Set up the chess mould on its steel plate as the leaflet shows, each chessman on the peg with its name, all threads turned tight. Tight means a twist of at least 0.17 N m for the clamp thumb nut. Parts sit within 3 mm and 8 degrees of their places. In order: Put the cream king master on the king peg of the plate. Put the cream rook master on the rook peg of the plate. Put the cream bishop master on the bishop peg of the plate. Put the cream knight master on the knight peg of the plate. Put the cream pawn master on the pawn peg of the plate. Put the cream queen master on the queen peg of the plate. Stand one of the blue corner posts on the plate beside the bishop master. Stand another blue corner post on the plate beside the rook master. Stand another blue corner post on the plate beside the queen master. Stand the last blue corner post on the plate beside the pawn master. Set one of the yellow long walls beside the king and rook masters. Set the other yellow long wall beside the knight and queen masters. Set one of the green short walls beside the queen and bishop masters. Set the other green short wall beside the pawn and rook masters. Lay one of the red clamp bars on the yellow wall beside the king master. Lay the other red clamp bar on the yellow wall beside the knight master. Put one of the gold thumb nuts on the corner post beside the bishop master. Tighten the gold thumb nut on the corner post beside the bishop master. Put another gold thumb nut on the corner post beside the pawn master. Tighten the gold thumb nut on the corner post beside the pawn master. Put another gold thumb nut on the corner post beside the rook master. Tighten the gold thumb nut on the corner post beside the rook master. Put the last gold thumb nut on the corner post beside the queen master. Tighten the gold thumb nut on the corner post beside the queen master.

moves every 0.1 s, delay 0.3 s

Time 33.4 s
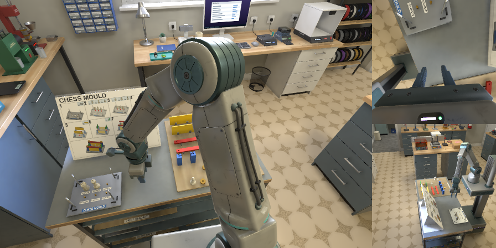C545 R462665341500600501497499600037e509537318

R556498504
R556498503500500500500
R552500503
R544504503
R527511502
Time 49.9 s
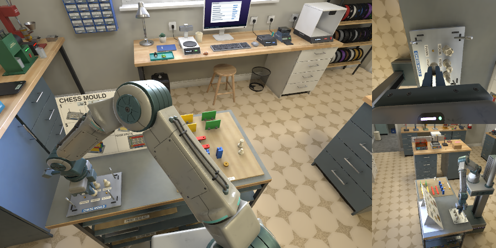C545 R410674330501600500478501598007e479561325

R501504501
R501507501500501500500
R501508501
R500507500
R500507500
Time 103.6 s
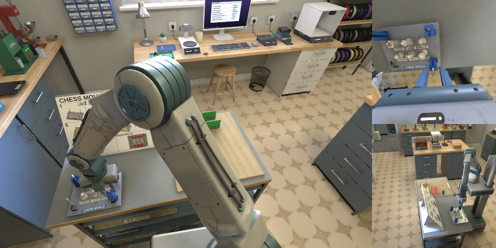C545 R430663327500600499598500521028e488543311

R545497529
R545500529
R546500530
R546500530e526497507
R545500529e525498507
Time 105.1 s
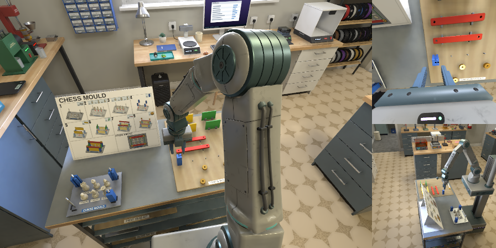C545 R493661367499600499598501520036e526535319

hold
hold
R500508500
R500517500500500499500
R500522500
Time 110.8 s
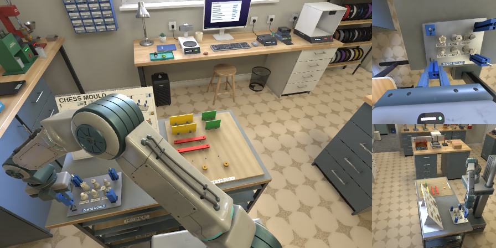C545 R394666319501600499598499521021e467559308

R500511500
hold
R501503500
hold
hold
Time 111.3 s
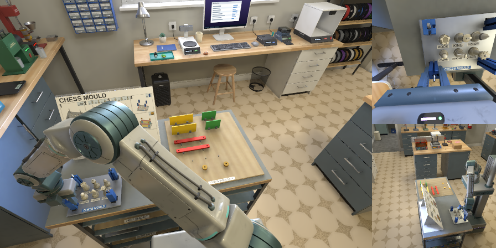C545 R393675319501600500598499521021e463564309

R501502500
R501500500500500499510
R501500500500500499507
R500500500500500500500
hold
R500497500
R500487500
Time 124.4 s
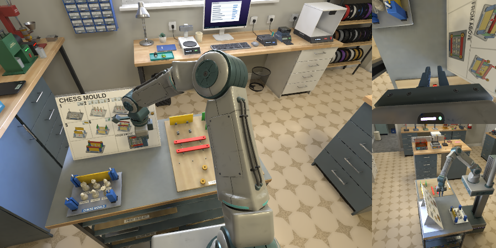C545 R459659380501600500479500598018e521553340

R536500540500501500500
R532500542
R528500545
R524500547
R519500549
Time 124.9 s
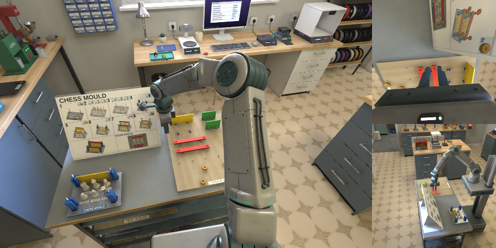C545 R482659402500600499480501598018e535559346

R516501550
R513505545
R510510537
R505514522
R502515508
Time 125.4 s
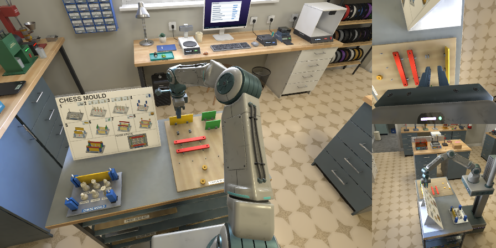C545 R492659425500600499480501598018e535572354

R500509501
hold
hold
hold
R499510499
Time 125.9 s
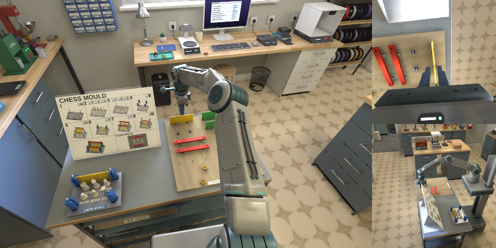C545 R495665435500600499480501598018e531583359

R498520499500499500500
R498522499
R499515500
R500508500
hold
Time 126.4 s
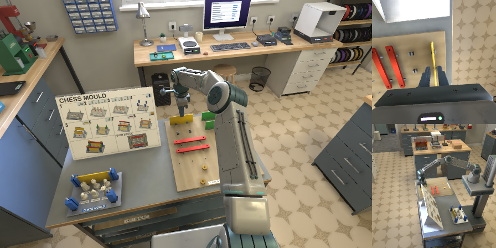C545 R495670435500600499479501598018e531586360

hold
hold
hold
hold
R500500500500500500482
hold
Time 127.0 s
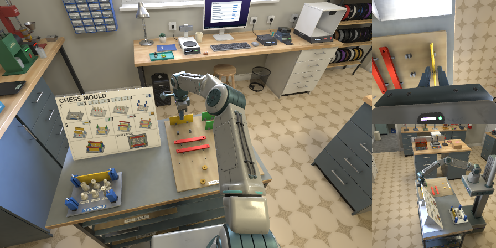C545 R494673435501600499479501598018e531587360

hold
hold
R500495500
R500487500e504495497
R500478495
R501473488
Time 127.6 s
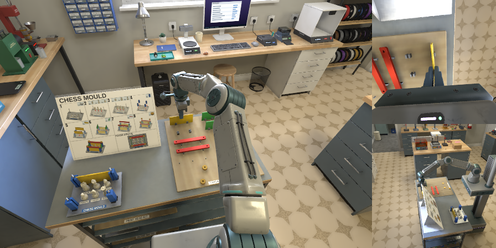C545 R494673435501600499479501598003e531587360

R500474476
R499483460
R496490450
R494492447
R491492448
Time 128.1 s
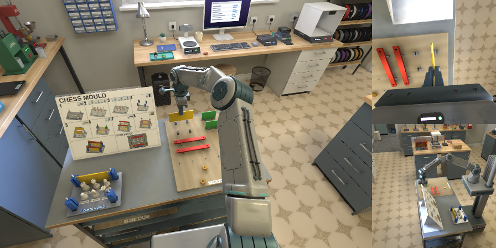C545 R494662430501600500479500598003e534577356

R487492449e503469477
R482491450e499474479
R476492452
R471492455
R468492458
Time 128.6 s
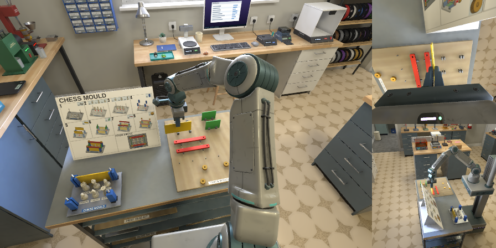C545 R489657400501600500479500598003e539553341

R466492460
R463492462
R461492463
R460492465
R460493465
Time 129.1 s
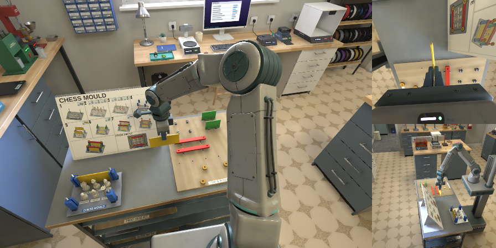C545 R473653377501600500479500598003e529544332

R460492466
R459492467
R458492467
R459493467e476503496
R459493467
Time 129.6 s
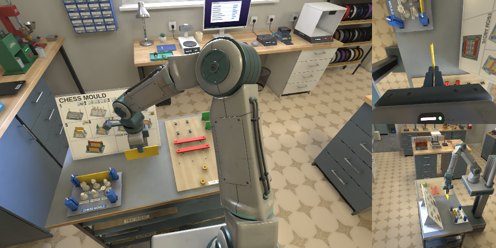C545 R454649360501600500479500598003e519542328

R460493466
R460492464
R461492464
R462492464
R467498468
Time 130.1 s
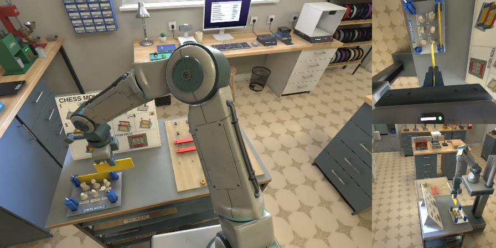C545 R431646342501600500479501598003e505543324

R474506474
R484513484
R493516493
R499512499
R501506500
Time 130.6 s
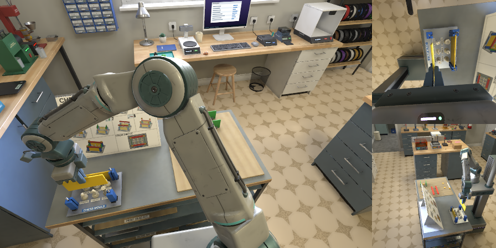C545 R413644325501600500479500598003e491546320

hold
hold
hold
R500507500
R499515500
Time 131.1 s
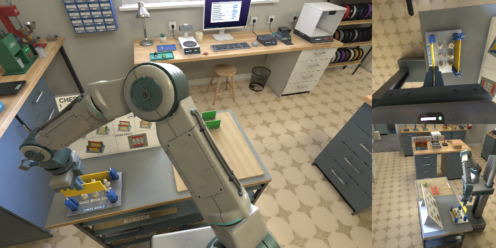C545 R411649323501600500479500598003e488549320

R499517500
R500513500
R501509500
R500506500
R500503500
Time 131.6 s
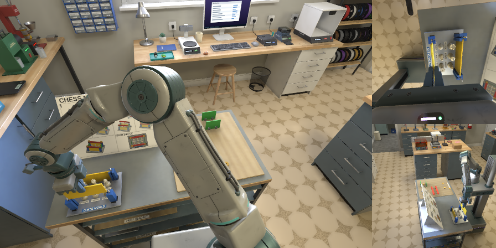C545 R411655323501600500479501598003e486551321

hold
hold
hold
R500508500
R500516499
R500522499e493511506
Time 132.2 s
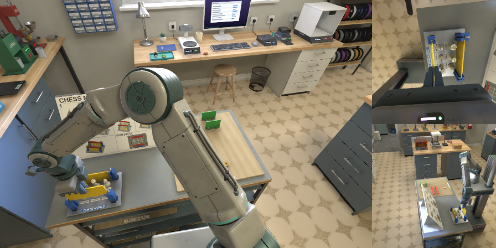C545 R411657323501600500479500598003e485552322

R501523500e493511507
R501521501e493510505
R501518500e494508503
R500513500e495507502
R500509500e497504501
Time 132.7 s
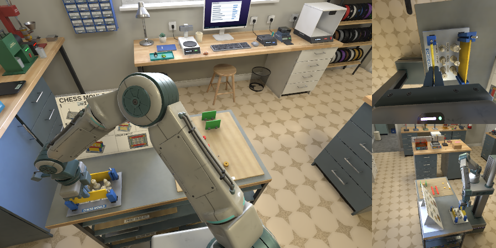C545 R411666323501600500479501598003e482556324

Re498502501
hold
hold
hold
R500501500
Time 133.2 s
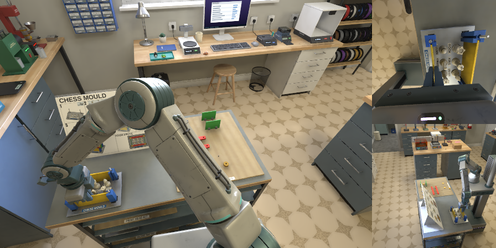C545 R411672323501600500479500598003e480559325

R500500500500500500510
R500500500500500500509
hold
hold
R501497500
R501487500
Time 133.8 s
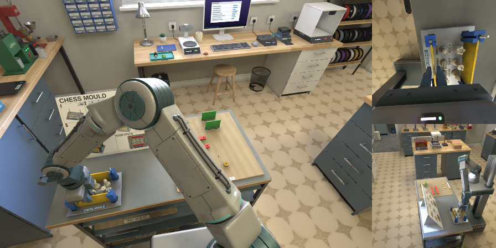C545 R411672323501600500479500598012e480559325

R503476502500502500500
R513470510500509500500
R525472520500518500506
R536483529500525500500
R542494534500529500500
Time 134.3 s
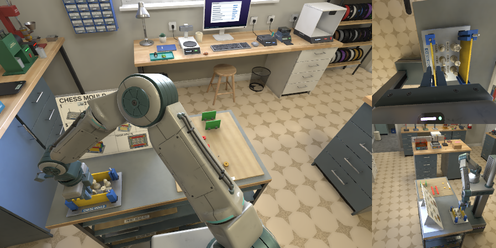C545 R413663325501600500485500599012e485554324

R543499536500531500500
R543500536500531500500
R544500535500531500500
R544500535500531500500
R544500535500531500500e523494503
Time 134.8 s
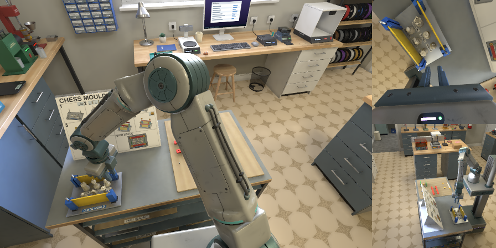C545 R435659342500600500536500593018e500544323

R544500536500531500500
R544500536500531499500
R543499535500531499500
R543500535500531500500
R544500535500531500500
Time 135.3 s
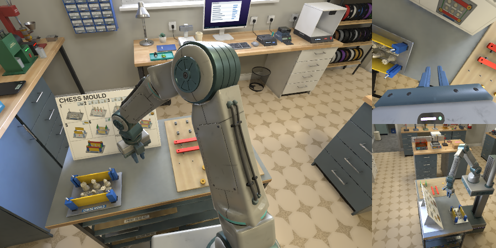C545 R458659361501600500582500557018e511541324

R544500536500531500500
R543499535501531500500
R544500535501531500500
R544500535500531500500
R544500536500530499500
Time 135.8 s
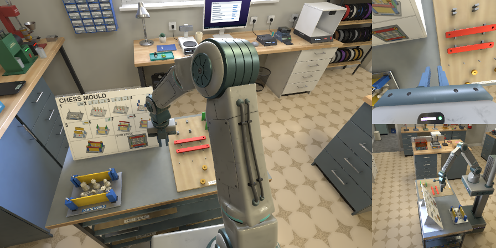C545 R479659378500600499600500508018e518541326

R544500535500530499500
R543500535500531500500
R544500535500531500500e514513515
R543500535501531500500e514514516
R543500535501531500500
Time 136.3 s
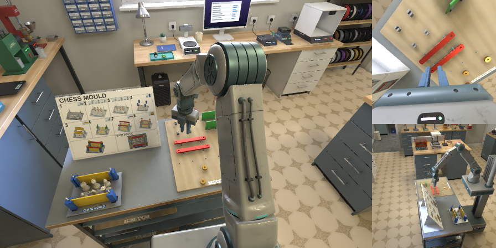C545 R505659398501600499585499447018e525545333

R544500535500531499500
R543500535500530499500
R539503532501528500500
R534507527501524500500
R521513516501514500500
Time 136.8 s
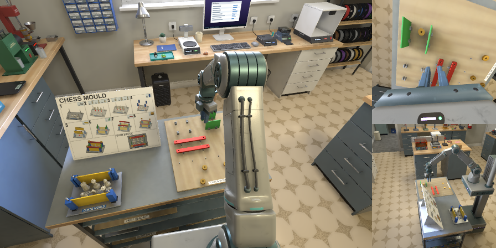C545 R528659417501600498542498409018e531555342

R508516506500505500500
R501510501
hold
hold
hold
